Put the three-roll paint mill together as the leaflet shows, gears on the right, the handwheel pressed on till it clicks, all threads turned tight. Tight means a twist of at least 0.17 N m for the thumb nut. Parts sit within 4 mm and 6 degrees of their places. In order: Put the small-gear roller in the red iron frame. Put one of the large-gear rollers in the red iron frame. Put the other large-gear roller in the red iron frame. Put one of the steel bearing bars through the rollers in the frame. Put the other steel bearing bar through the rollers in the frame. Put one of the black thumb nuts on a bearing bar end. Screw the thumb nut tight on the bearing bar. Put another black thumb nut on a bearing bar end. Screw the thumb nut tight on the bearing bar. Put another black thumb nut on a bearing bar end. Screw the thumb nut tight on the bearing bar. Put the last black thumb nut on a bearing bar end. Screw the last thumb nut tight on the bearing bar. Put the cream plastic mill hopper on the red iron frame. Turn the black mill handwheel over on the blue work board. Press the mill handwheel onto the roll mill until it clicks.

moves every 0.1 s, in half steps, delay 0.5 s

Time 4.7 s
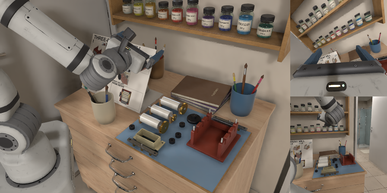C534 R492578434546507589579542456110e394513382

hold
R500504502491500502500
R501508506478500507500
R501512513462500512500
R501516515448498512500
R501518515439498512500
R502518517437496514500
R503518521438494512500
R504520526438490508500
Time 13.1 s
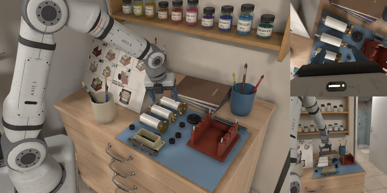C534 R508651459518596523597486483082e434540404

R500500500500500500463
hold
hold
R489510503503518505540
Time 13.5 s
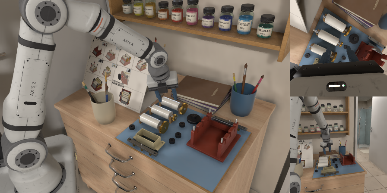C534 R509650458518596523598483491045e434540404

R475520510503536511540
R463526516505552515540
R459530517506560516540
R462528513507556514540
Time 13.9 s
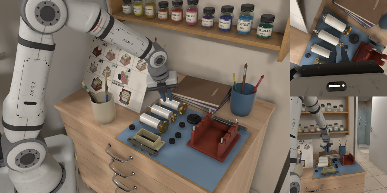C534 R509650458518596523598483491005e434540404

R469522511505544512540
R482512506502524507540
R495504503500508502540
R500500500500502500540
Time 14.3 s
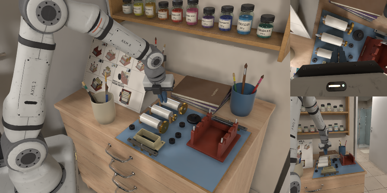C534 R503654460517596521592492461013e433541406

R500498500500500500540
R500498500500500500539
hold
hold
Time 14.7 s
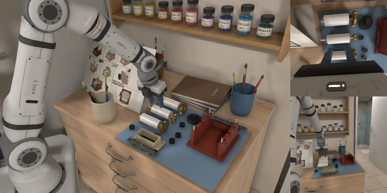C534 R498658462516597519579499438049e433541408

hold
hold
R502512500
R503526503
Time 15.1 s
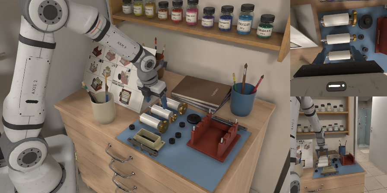C534 R498658462516597519578499438080e433541408

R504538507
R506542508
R506538508
R505532505
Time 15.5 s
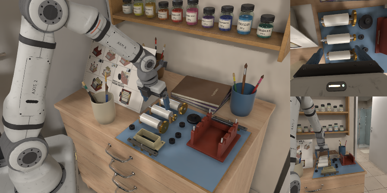C534 R498658462516597519578499438101e434541408

R503524505502498500500
R503518505
R501510502500500500500
hold
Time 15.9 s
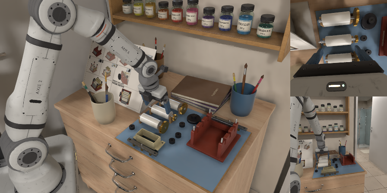C534 R499667463515597518578499438101e439545412

hold
R500500498500500500460
R500500500500500500460
R500500500500500500460
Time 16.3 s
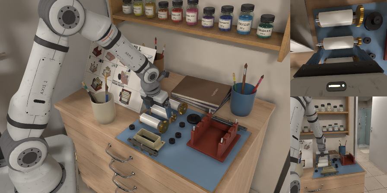C534 R500672465515597519579500439101e442547414

R500498500500500500460
R500498500500500500460
R500498500500500500490
R500498500500500500490
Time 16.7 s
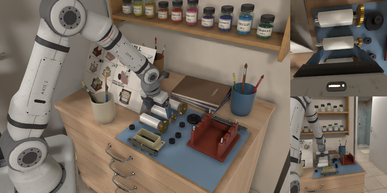C534 R500672464515597519579500438099e442547414

R500498500500500500490
hold
hold
hold
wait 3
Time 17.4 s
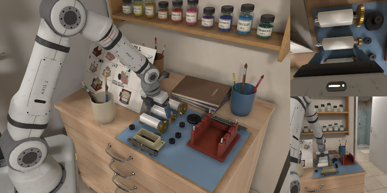C534 R500672465515597519579500438092e442547414

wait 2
R500488500
R500476498
R500458498500496498500
R503444495501492496500
R513436491499480494500
R520438484496466491500
R527446480495452486500
R532454477495444485500
R535462473494440482500
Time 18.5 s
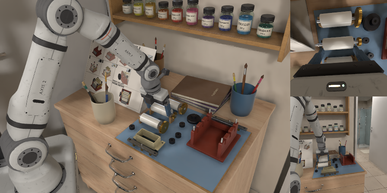C534 R500666464515597519580499440092e438544411

R538468472493438480500
R538472472493438480500
R535476473493440480500
R535478473491440479500
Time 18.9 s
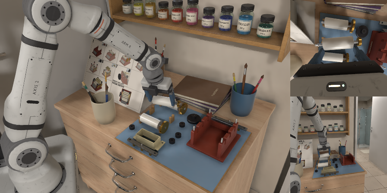C534 R504655461517596521592493461092e435541407

R535480473491440479500
R538482472491440479500
R537484474491440477500
R535486473489440477500
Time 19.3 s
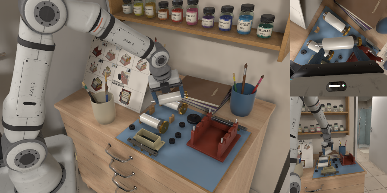C534 R512648456519595525597479506092e435540402

R535488473489442477500
R535488473489442477500
R536490472488442474500
R535492473488442474500
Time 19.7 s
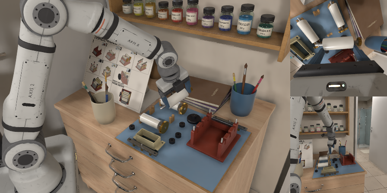C534 R521644449522593528576465554092e437540399

R535494473488442474500
R538496472488442474500
R535500473486442474500
R535502473486442474500
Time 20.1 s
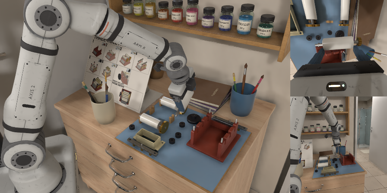C534 R529642444525592532538461584092e440541397

R535502473486444474500
R535508473484444472500
R535512473484444472500
R531520474486448474500
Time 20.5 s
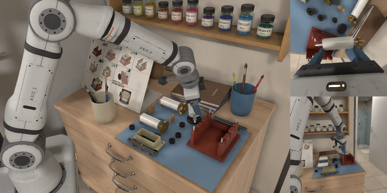C534 R536641439528590535497465593092e443542395

R528526478487456476500
R518528486490470483500
R511522490494482490500
R505512495497490495500
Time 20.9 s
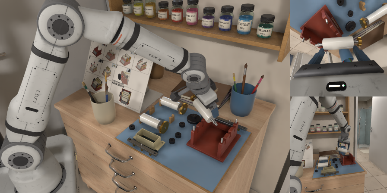C534 R545643433531587538446483583092e450546392

hold
hold
hold
hold
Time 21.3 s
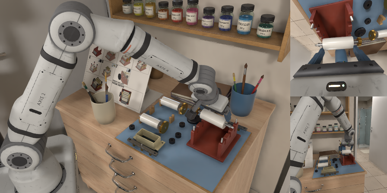C534 R551649429532586540424499565092e455549391

R500500500
R501502502
R501504502500498500500
R501504502
R501504502
R500506502
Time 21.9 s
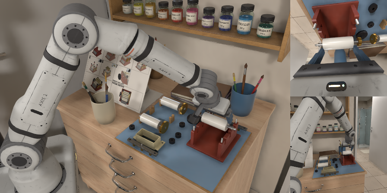C534 R552650429532586540422500562092e456549391

R498508500
R499508498
R500508500
R500508500
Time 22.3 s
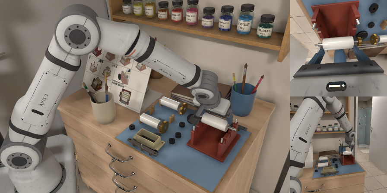C534 R552651429532586540421500562092e457550392

R498508500
R498508500
R498508500
R500508500
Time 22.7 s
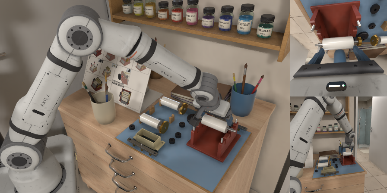C534 R552654429532586540421500562092e458551392

R500508500
R500508500
R498508500
R499508498
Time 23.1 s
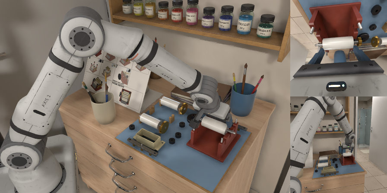C534 R552656429532586540421500562092e459552392

R500508500
R500508500
R498508500
R498508500
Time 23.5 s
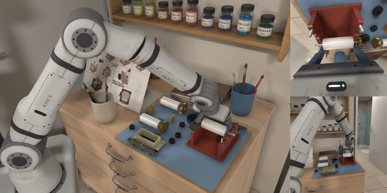C534 R552658429532586540421500562092e460553392

hold
hold
R500498500
hold
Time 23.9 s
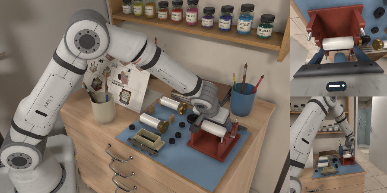C534 R552660429532586540421500562092e461553393

hold
hold
R500500500500500500510
R500500500500500500506
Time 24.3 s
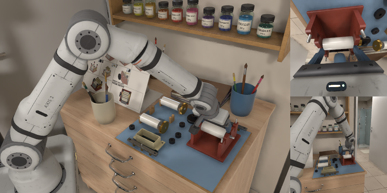C534 R552661429532586541421500562092e461554392

hold
hold
hold
hold
hold
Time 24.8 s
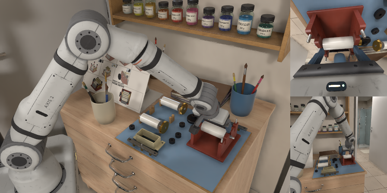C534 R552661429532586541421500562097e461554393

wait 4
R500502500
hold
hold
R497494495
R491486494
R482476498498500501500
R471472509497500503503
R460478531495500505500
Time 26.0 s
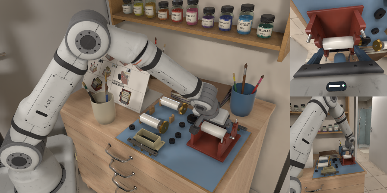C534 R552661429532586541421500562098e461554393

R451488550492500506500
R442498570490500508500
R437504584490500508500
R433508589490500508500
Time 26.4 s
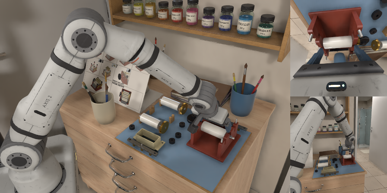C534 R549658429531586540421500562098e457551392

R433508589489500510500
R434508587489500510500
R434508587489500510500
R437506584489500510500
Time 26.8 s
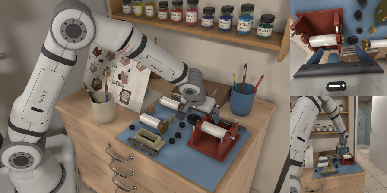C534 R540656439528589535421500562101e452548397

R442506579492500508500
R452506564492500506500
R464504547494500507500
R482502524
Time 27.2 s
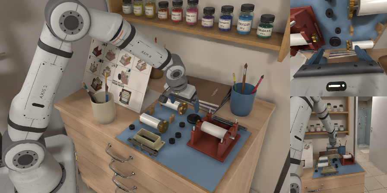C534 R523658460521594526421500562101e445547409

R494500507
hold
R500500500
R500502500
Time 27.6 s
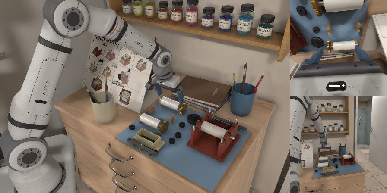C534 R512659474517597520422501562101e443548416

R501512502
R503524505
R504534507
R504536507
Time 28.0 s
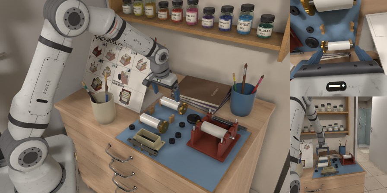C534 R509659477515597519422500562101e443549417

R504534507499500498500
R503530505
R503524505
R503516503
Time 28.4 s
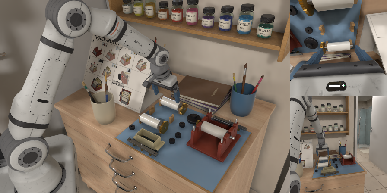C534 R510663478515597519422500562101e445551419

R501510502
R500502500
hold
R500498500500500500460
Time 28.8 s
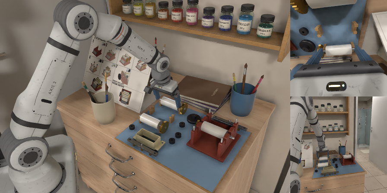C534 R511670479516597518422501562101e448554422

R500500500500500500460
R500500500500500500460
R498500500500500500460
R498500500500500500490
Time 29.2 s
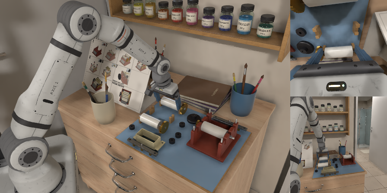C534 R511672479516597518422501562101e448554423

R498500500500500500490
R498500500500500500490
hold
hold
